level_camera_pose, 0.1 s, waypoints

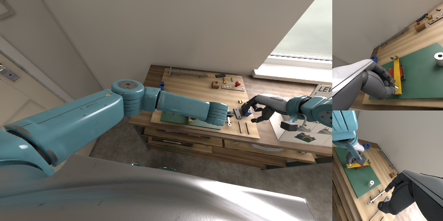R 344 390 227, 0 100 0, -18 0 98, 19, tips 15 23 124, 15 71 126, 7 43 74. L 135 503 285, 0 100 0, 35 0 -94, 8, tips 15 -34 124, 24 -58 126, 6 -57 125. Base. Camera 589, 0 85 53, 100 0 0
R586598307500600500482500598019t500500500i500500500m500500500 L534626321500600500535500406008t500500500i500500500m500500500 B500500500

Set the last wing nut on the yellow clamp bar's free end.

R586598307500600500483500598019i500501500m500500499 L534628321498600502535503406000t502487496i498511496m500503499
